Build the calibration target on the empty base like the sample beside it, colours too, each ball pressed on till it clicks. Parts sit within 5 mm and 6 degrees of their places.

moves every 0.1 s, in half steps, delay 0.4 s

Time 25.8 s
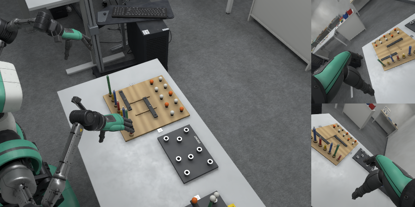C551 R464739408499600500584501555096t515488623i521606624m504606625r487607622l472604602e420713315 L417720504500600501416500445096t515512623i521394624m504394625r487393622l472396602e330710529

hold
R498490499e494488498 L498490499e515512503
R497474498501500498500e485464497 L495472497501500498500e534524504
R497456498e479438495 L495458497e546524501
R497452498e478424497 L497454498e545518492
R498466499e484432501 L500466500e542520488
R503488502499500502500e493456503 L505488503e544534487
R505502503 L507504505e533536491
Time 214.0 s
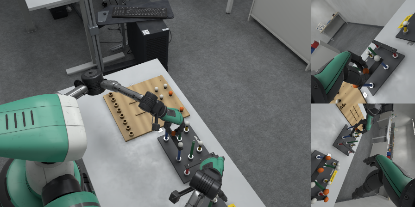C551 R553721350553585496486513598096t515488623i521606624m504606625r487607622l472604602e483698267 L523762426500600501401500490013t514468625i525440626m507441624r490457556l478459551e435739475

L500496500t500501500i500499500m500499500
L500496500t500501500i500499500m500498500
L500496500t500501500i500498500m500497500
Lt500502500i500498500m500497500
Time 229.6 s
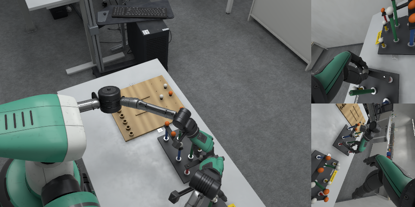C551 R553721350553585496486513598096t515488623i521606624m504606625r487607622l472604602e483697267 L551772401501600500409501541009t514465624i525443626m506440625r490459557l479459552e456739451

hold
hold
L502518504t502487496i498508498m500507498
L503502502t500499500i499500500m499500500
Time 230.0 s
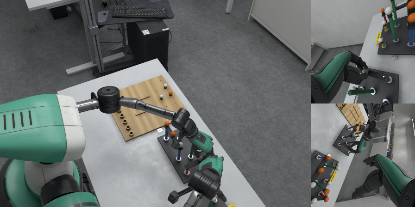C551 R553721349553585496486513598096t515488623i521606624m504606625r487607622l472604602e483697267 L551773401502600500409502541009t514464624i524441626m506439625r490458557l478459551e455740451

L504498501t500501500i499499500m500499500
Lt500501500i499498500m500498500
Lt500502500i500497500m500497500
L499498502t501502500i500497500m500497500
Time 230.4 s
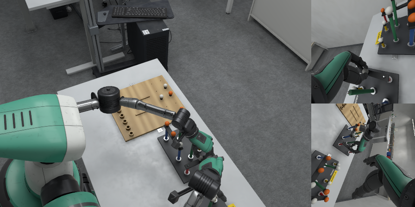C551 R553721350553585496486513598096t515488623i521606624m504606625r487607622l472604602e483698267 L551772401501600500409501541009t514464624i525442626m507439625r490458556l478459551e456740451

L500480500t501509500i500489499m500492500r500501504l500500502
L500454500t501513500i499487499m500488500l500501503
L500424500t501510500i500490499m500492500r500502507l501503504
L500408507i500496500m500497500r500501505l501502505
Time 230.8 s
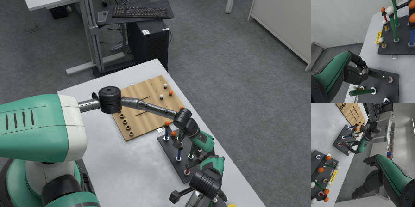C551 R553721350553585496486513598096t515488623i521606624m504606625r487607622l472604602e483698267 L551772401500600500409500541015t513467624i524439626m506436625r490458556l478459551e456740450

L495420535500498500500r500500504l500500503e496456512
L489446568500496500500r500500502l500500503
L485482595500494500500r500500502
L484508603500494500500
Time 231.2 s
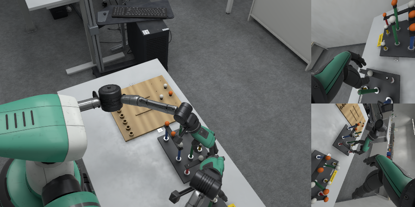C551 R553721350553585496486513598096t515488623i521606624m504606625r487607622l472604602e483698267 L551762401500600500409500541037t514479624i524427625m506426625r490460562l478461555e457736450

L483524608500494500500l501500501
L482526605500494500500r500500501
L482524605499494502500
L482524605499494502500e464510541
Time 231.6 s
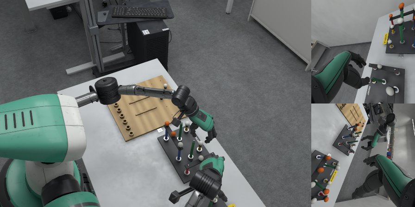C551 R553721350553585496486513598096t515488623i521606624m504606625r487607622l472604602e483697267 L549753415500600501407500538038t515479624i524427626m506427625r490460565l478461558e454730455

L481524607500494500500e465508539
L481524607502494501500e466508535
L482522605502492501500e469508527
L482524605500492500500e474508523
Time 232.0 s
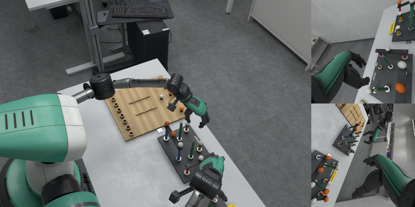C551 R553721350553585496486513598096t515488623i521606624m504606625r487607622l472604602e483697267 L546757434500600500406500535038t515479624i524427626m506427625r490460566l479461559e447735465

L482524605500494500500e475506519
L482528605500494500500
L485540595500494500500
L487558581502494501500
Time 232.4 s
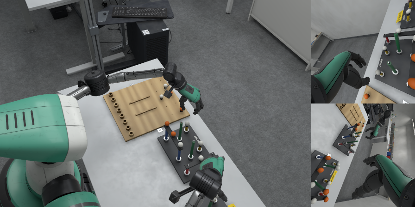C551 R553721350553585496486513598096t515488623i521606624m504606625r487607622l472604602e483698267 L542763458500600500404500529038t515479624i524427626m506427625r490460566l479461559e440737472

L490578552
L494590525
L498582506
L500558500
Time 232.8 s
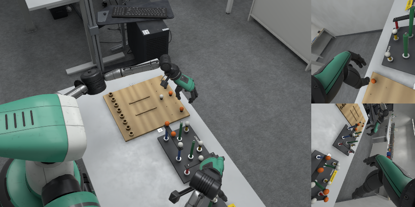C551 R553721350553585496486513598096t515488623i521606624m504606625r487607622l472604602e483698267 L539768476500600500403500526038t515479624i524427626m506427625r490460566l479461559e435738475

L500528497
L498510499
hold
hold
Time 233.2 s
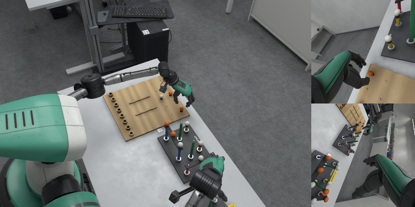C551 R553721350553585496486513598096t515488623i521606624m504606625r487607622l472604602e483698267 L538786483499600500403499525038t515479624i524427626m506427625r490460566l479461559e434745475

hold
L500512500t500495500i500506500m500505500
L500524500500500497500
L498530499t500495500i500506500m500505500
L500526500t500496500i500506500m500505500
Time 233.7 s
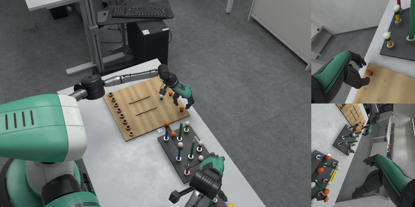C551 R553721350553585496486513598096t515488623i521606624m504606625r487607622l472604602e483698267 L538788483499600500403499525038t515479624i524427626m506427625r490460566l479461559e434747475

L500516500t500496500i500506500m500505500
Lt500496500i500506500m500505500
Lt500496500i500506500m500505500
Lt500496500i500506500m500505500
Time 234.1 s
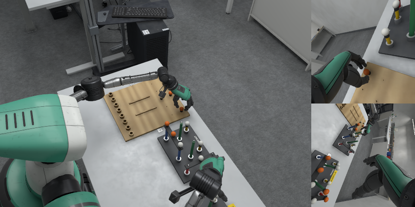C551 R553721350553585496486513598096t515488623i521606624m504606625r487607622l472604602e483698267 L538793483501600500403501525027t515474624i524433626m506432625r490460566l479461559e433749474

Lt500501500i500502500m500505500
Lm500506500
Lt501495499i499504499m500501499
Lt501489497i499506498m500502498r500500498l500500498
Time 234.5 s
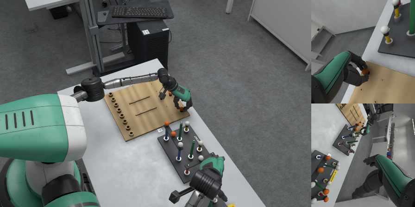C551 R553721350553585496486513598096t515488623i521606624m504606625r487607622l472604602e483698267 L538794483501600500403501525017t515470625i524440626m506438625r490460566l479461559e433749474

Lt501488497r500500497
Li499506498l501500497
L500494500m500503499r500500497
L500486500r500500497l501499497
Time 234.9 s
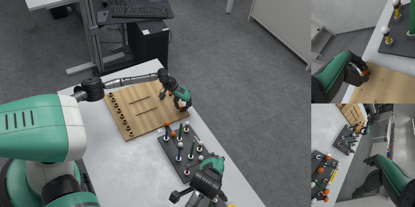C551 R553721350553585496486513598096t515488623i521606624m504606625r487607622l472604602e483698267 L538794483501600500403501525016t515472625i524441626m506442626r490460566l479461559e433749474

L500468500e500480507
L498448499r500500497l500500498
L500424493t502489497m500504498l500500498
L501412481499502502500r500499497l500500498
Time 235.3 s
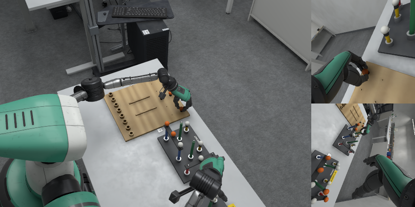C551 R553721350553585496486513598096t515488623i521606624m504606625r487607622l472604602e483698267 L538794483501600500403501525014t514470624i524442626m506441625r490460563l479461556e433749474

L504420459499508502500i498507498l500499498
L504438435500516500500r500499498
L508452413500520500500r500499498l500499499
L507454403500522500500t502488497l500499499
